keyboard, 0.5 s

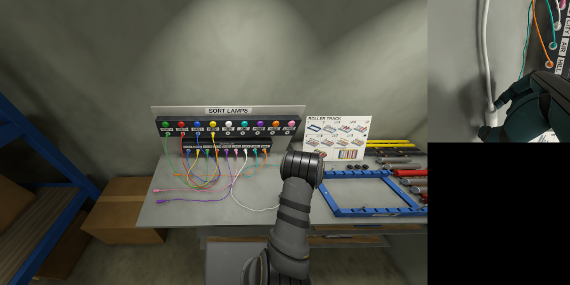R 396 729 364, 64 71 29, -42 1 91, 17, tips 13 19 104, 13 60 105, 5 37 62. Base. Head 0 42. Camera 741, 0 66 75, 100 0 0

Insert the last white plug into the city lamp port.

> f1 x17 thumb 3 25 -8 index 4 -25 -8 middle 0 0 -3
